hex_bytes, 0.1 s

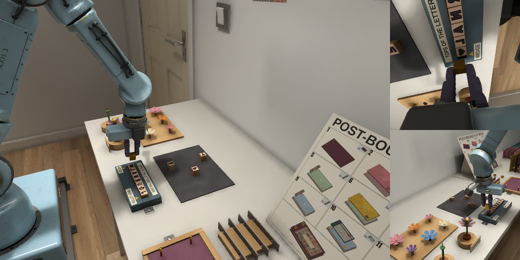R -182 474 712, -10 99 -5, -89 -11 -45, 17. Camera 549, 0 49 87, 100 1 0

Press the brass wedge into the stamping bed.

7E582581F7FE807812E6F
